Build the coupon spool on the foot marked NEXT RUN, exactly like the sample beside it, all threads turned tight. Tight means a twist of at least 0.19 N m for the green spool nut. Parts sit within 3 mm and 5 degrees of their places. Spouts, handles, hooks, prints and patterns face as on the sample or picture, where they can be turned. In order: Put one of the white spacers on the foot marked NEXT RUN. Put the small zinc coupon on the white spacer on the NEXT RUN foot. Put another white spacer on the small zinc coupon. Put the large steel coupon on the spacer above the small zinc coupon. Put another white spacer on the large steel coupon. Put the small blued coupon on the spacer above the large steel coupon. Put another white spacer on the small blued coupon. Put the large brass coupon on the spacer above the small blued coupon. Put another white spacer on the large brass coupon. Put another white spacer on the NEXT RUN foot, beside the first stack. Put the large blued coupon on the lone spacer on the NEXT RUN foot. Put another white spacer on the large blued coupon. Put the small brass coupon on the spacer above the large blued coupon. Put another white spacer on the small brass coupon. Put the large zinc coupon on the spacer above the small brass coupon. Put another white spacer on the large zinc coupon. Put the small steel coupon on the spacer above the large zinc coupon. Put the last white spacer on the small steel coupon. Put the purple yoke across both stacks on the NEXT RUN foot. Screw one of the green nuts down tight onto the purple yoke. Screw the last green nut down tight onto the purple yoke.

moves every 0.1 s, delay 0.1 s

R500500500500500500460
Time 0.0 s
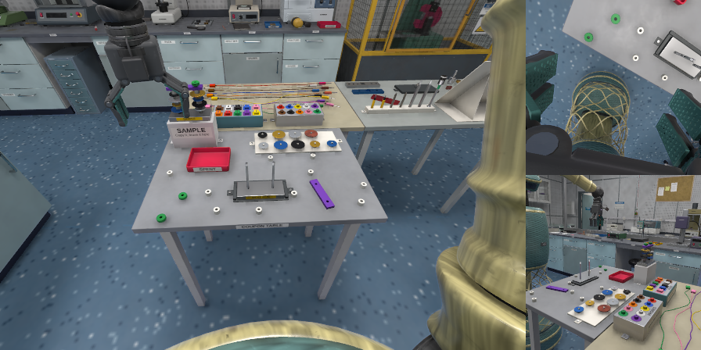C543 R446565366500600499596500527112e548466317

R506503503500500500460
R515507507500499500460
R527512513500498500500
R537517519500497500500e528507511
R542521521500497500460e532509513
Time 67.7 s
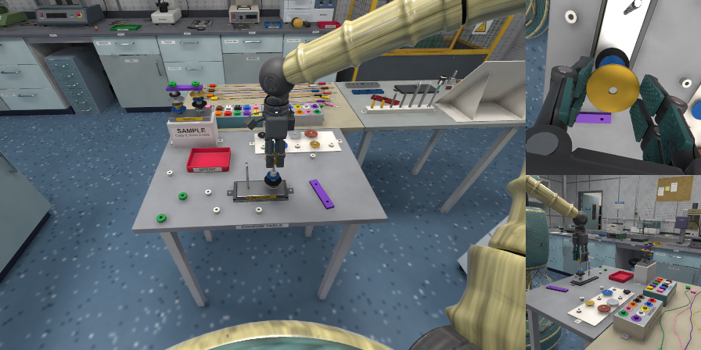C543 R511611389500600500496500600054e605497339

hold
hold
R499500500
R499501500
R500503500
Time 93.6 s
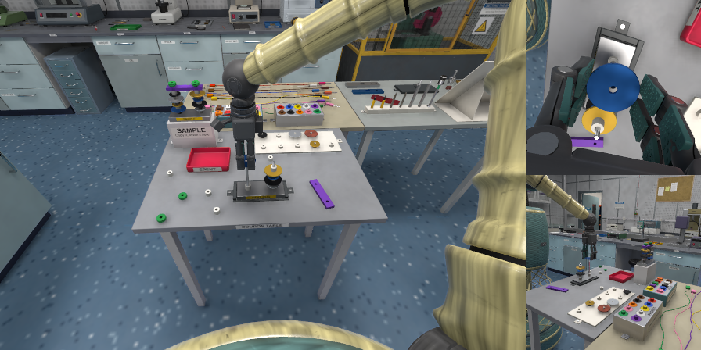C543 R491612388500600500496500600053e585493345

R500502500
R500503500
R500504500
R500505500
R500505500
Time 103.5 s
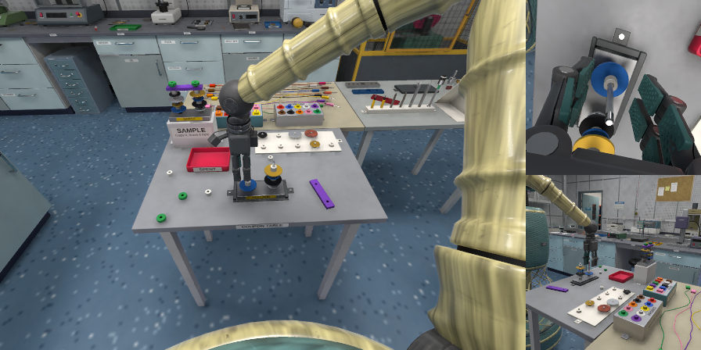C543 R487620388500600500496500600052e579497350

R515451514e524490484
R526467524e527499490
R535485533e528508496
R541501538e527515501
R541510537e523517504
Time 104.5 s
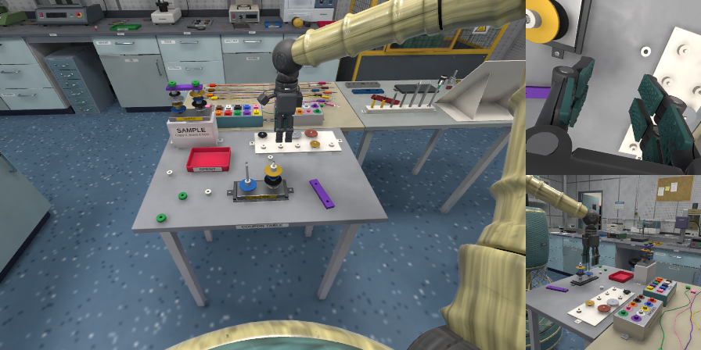C543 R522610419499600499496500600052e604505345

R540515536e513519506
R539514536e511519506
R539515536e509520507
R538518535e507521509
R537521534e505521510
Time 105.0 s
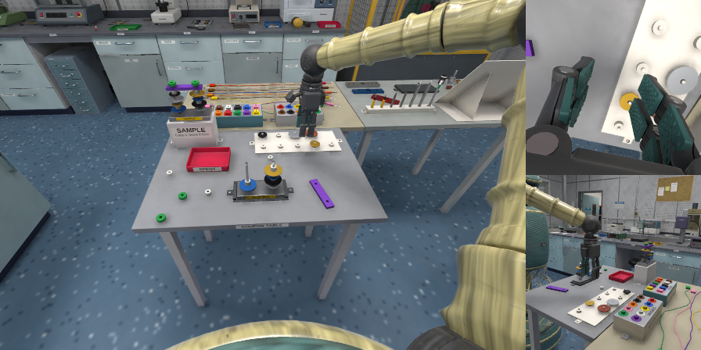C543 R544618439499600499496501600052e611515349

R532528529e503522511
R525532523e500522511
R514528514e499517509
R505520506
R500509501
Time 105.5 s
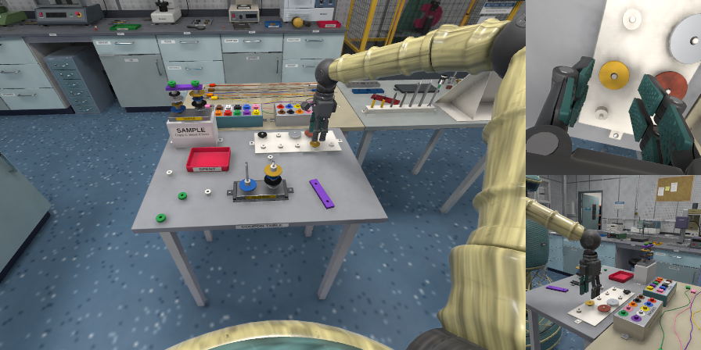C543 R557632451500600499496501600052e612527354

hold
hold
R499500499
hold
hold
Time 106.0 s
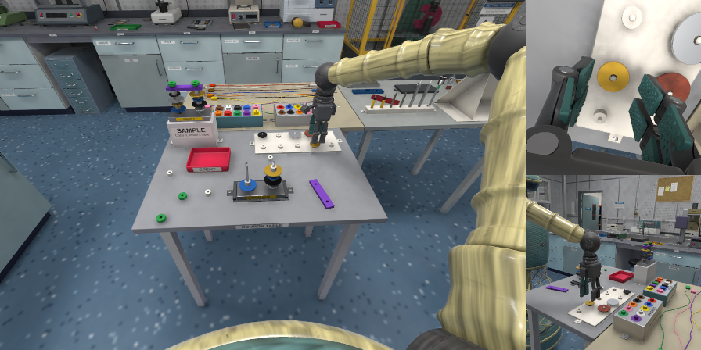C543 R557634451500600500496500600052e612528355

hold
R499499500
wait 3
R499507499
R499515499
R499517499
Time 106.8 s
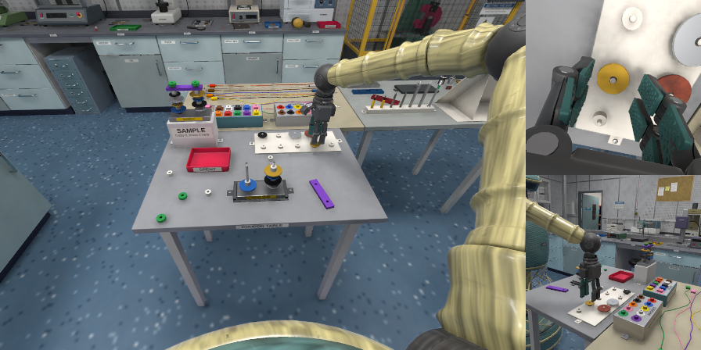C543 R557636451500600500496500600052e612528356

R499513500
R499507500
R499504499
hold
hold
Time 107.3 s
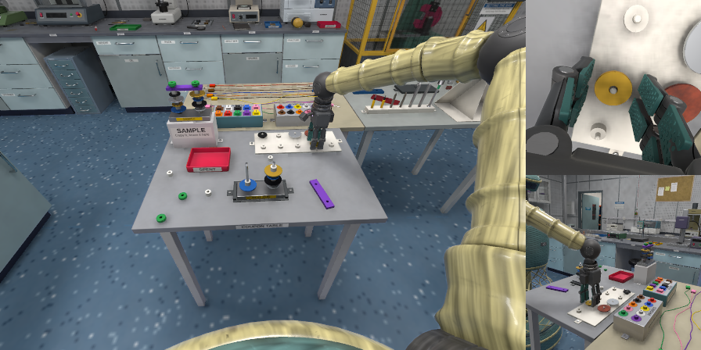C543 R557641451500600500496500600052e611531357

hold
R499499500500500500479
hold
hold
hold
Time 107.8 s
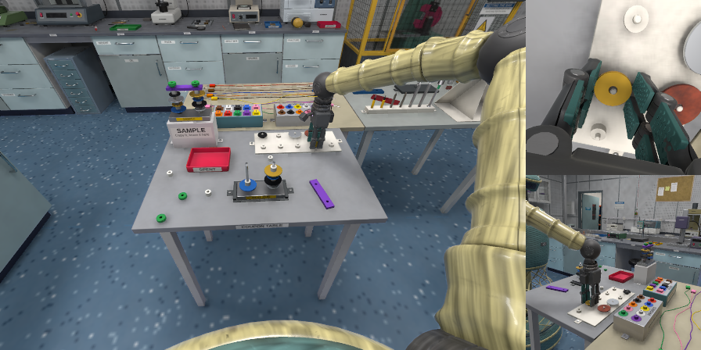C543 R557641451500600500496500600038e611531357

R500493500
R500482500
R497469497500500500490e505489492
R492457491e505481488
R484455484e503476486
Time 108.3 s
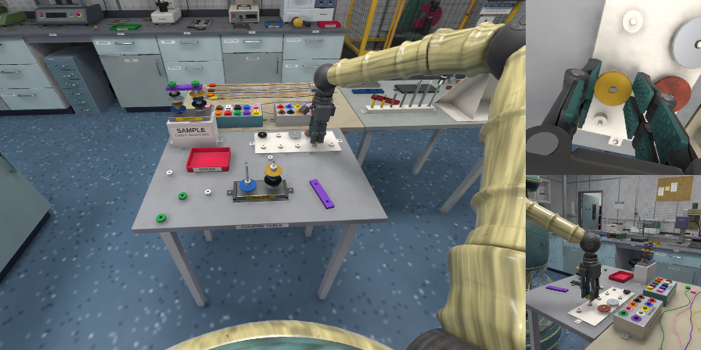C543 R556632450499600500496500600038e612528355

R476460477e500475487
R469470471e497477489
R465479467e495479490
R463487465e493482492
R462491463e492483494
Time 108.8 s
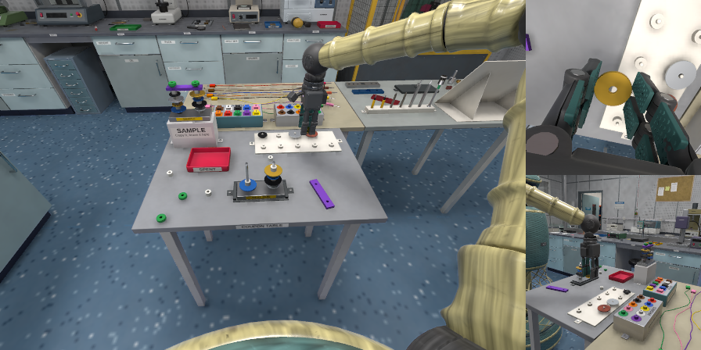C543 R541616436500600500496500600038e612515349

R461492463e490483495
R462491464e488484495
R461492463e487484495
R462492463e485484496
R462491463e483484497
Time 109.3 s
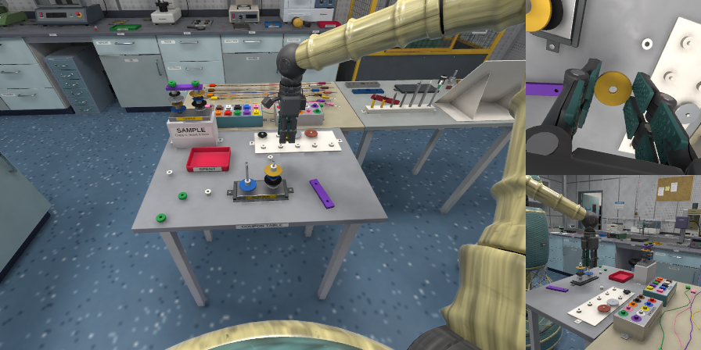C543 R521611417500600500496500600038e606506345

R462492464e482484497
R462492464e480485497
R461493464e478485497
R463497465e477487499
R466502468e477489500
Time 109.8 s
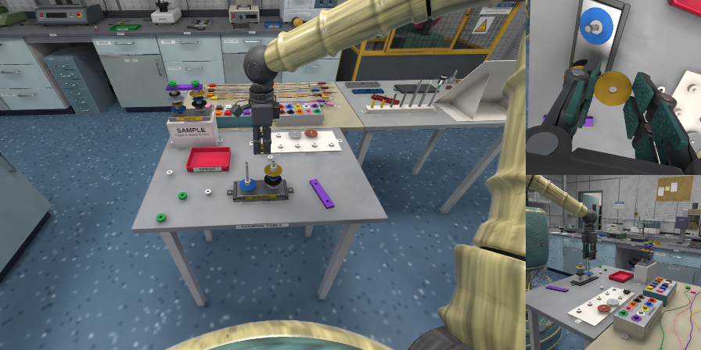C543 R500607397500600500496500600038e595497344

R474506475e481494502
R485510485e488499504
R493509494
R498505498
hold
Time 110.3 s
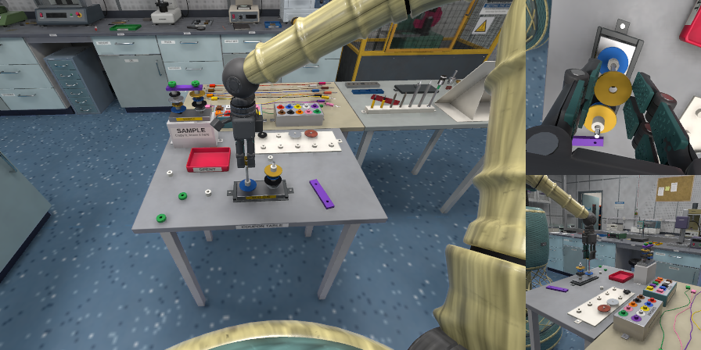C543 R491611388500600500496500600038e586494345

hold
hold
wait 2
R500500501
hold
hold
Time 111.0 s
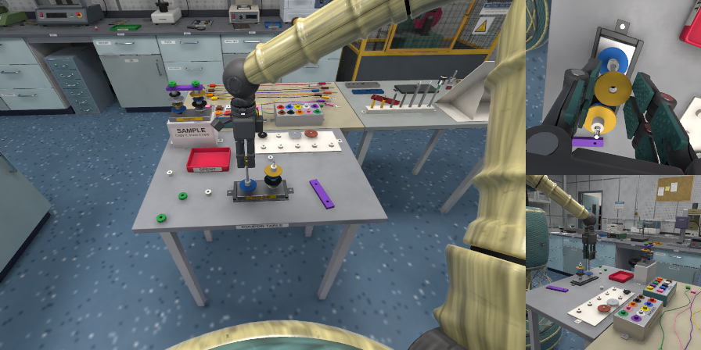C543 R491611388500600500496500600038e586494345

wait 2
R500501499
R500502499
R499504500
R499505500
R500505500
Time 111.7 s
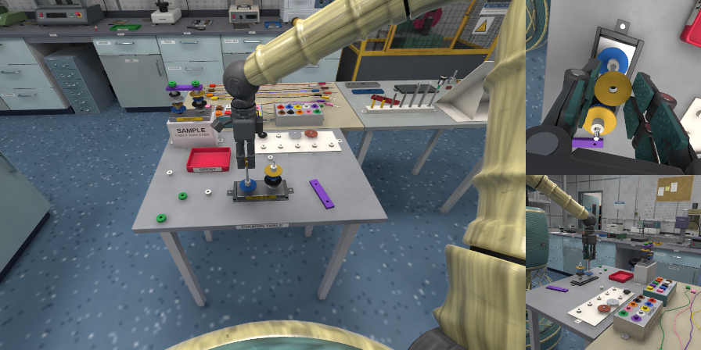C543 R491612388500600500496500600038e585494345

R500504499
R500502499
hold
hold
R500511500
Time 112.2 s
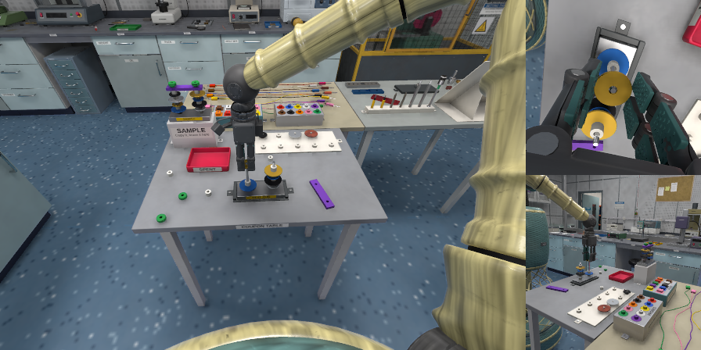C543 R491614388500600500496500600038e585495346

R500523500
R500533500e492513512
R500536500e491515514
R500528500e491511511
R500518500501500500515e493506507
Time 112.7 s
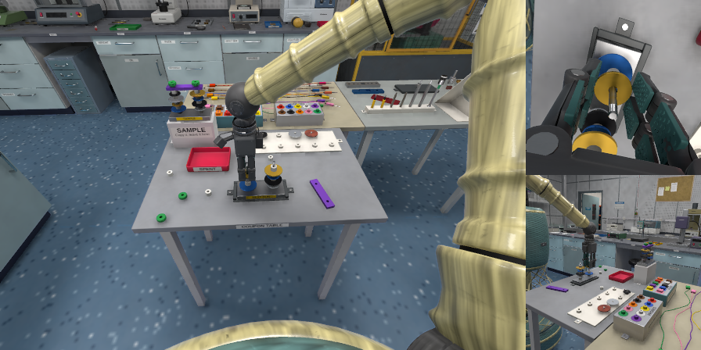C543 R491627388500600500496500600038e581499350

R500508499
hold
hold
R499498500
R499488500
